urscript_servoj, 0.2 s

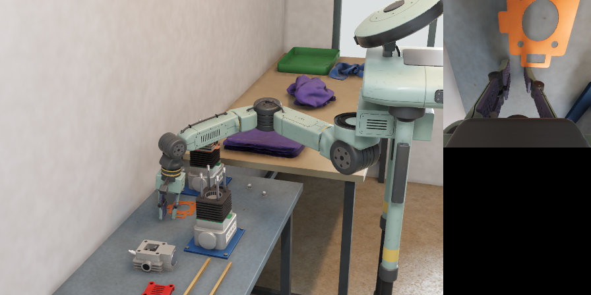R joints 39 95 -95 91 90 -81 140, 809 60 21, 12 1 -99, -99 -3 -12, 24. Torso joints 602. Base. Camera 189 1638 992, 24 -88 -40, -97 -25 -3
servoj([0.6823, 1.6624, -1.6533, 1.5805, 1.5732, -1.4065, 2.4449])
rq_move(204)
set_torso([0.602])
set_base([0.000, 0.000, 0.0000])

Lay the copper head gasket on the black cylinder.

servoj([0.7076, 1.6709, -1.6656, 1.5703, 1.5816, -1.3960, 2.4521])
set_base([0.000, 0.000, -0.0002])
